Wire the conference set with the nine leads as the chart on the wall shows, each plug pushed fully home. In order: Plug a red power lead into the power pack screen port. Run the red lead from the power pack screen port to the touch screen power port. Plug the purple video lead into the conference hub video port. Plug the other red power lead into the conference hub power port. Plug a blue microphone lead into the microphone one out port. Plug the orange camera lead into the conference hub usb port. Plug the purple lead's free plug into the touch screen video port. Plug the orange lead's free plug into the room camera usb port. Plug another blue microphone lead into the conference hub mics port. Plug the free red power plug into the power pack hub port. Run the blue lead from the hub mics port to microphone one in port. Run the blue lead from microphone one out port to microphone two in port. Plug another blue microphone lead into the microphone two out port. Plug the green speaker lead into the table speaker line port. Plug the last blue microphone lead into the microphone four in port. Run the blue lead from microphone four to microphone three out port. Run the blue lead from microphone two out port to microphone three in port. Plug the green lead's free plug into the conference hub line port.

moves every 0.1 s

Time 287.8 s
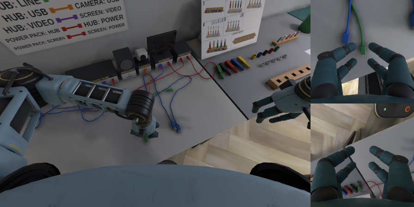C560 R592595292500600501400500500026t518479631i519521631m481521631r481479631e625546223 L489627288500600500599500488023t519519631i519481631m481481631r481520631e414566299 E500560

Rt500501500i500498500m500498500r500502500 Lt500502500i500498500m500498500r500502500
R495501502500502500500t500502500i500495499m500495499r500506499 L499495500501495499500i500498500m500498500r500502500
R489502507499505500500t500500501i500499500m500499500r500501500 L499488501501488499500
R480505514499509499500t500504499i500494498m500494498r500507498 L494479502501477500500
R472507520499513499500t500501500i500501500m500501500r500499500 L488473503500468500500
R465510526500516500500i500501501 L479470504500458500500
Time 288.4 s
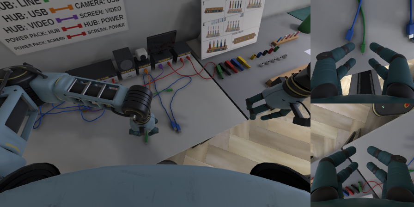C560 R586597297501600500400501509019t518482630i519517630m481517630r481484630e626547232 L488621289500600501599500510026t519521631i519479631m481479631r481522631e412564298 E500560

R459511529501519500500m500503501 L469471506500452500500
R456512531501520500500 L461475508500448500500
R455511532501521500500 L456480511499446500500
R455512532501521500500 L454483513499446501500
R455512532501521500500 L454485514499447501500
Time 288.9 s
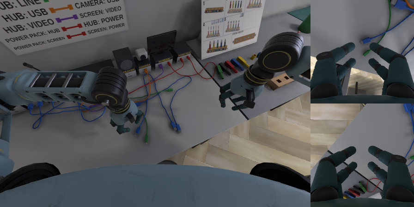C560 R569602310501600499407501538022t518481631i519519631m481519631r481481631e624551258 L473610293501600501565499576027t519521631i519479631m481479631r481522631e396560289 E500560

R456512532501521501500e475509554 L454487514500448501500
R456512533501521501500e473508550 L454488514500449501500
R456512533501521501500e468508548 L453489512500450501500
R456512533501521500500e466507545 L452489510500451501500
R456513532501521500500e464507541 L452489507500452500500
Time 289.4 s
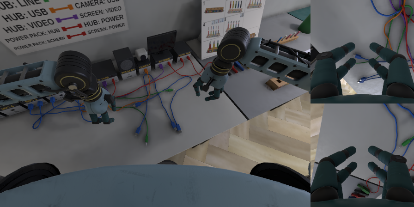C560 R550608324500600498424501565022t518481631i519519631m481520631r481481631e612555280 L453605299500600500495500600027t519521631i519479631m481479631r481522631e382555272 E500560

R456513532502521500500e461509538 L452490504500452500500
R457514532502521500500 L452490500500452501500
R458516532502521500500 L452490497500452501500
R459519531502521501500 L452489494500452501500
R460523530502521501500 L452489491500452501500
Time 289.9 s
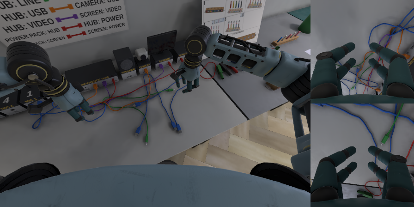C560 R532614339501600499447502585022t518481631i519519631m481520631r481481631e594559295 L432601300500600500430500571027t519521631i519479631m481479631r481522631e373550251 E500560

R464525527502519501500 L453489488500450500500
R469526524501516500500 L454489486500450500500
R477523519501510500500 L458489486499456500500
R484519513 L462490488499465501500
R491512508502502501500 L471492488499478501500e503497473
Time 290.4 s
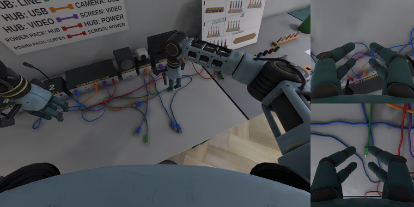C560 R519625349501600498466502594022t518481631i519519631m481520631r481481631e578564301 L413596295500600500401501510027t519521631i519479631m481479631r481522631e373544230 E500560

L481494488500489501500e503501478
L491496489e503501486
hold
hold
hold
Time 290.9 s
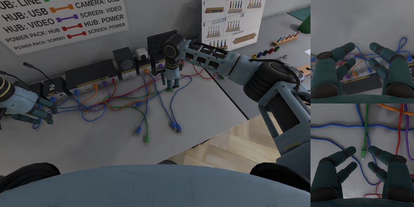C560 R518627350500600500467500594022t518481631i519519631m481520631r481481631e577565302 L407595292500600500400500501027t519521631i519479631m481479631r481522631e374544223 E500560

hold
hold
hold
R502499499 L502499499
hold
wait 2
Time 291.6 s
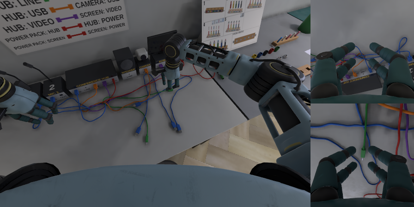C560 R518626350500600500467500594022t518481631i519519631m481520631r481481631e577565301 L408595292500600500400500501027t519521631i519479631m481479631r481522631e374544223 E500560

R499511500500504500500
R498522501500508500500
R497530501500509500500
R498529501501507500500
R499523500501504500500
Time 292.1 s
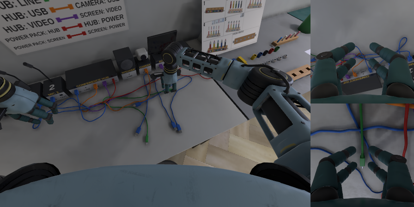C560 R517636350500600499476501597022t518481631i519519631m481520631r481481631e574569301 L408595292500600500400500501027t519521631i519479631m481479631r481522631e374544223 E500560

R501515500t500504500i500495500m500496500r500504500e496503500
hold
Rt500504500i500495500m500496500r500504500
Rt500504500i500495500m500496500r500504500
Rt500504500i500494500m500496500r500504500
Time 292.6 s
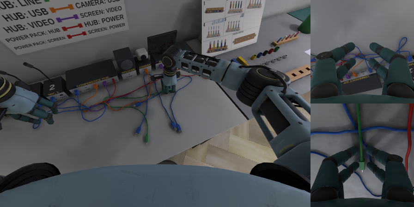C560 R517638351500600501477499597010t518486631i519513631m481518631r481486631e573569301 L408595292500600500400500501027t519521631i519479631m481479631r481522631e374544224 E500560

Rt500504500i500494499m500495500r500504500
Rt500504500i500494499r500504500
Rt500504500i500494500m500495500r500504500
Rt500504500i500495500m500500499r500504500
Rt500505500i500494500r500499500
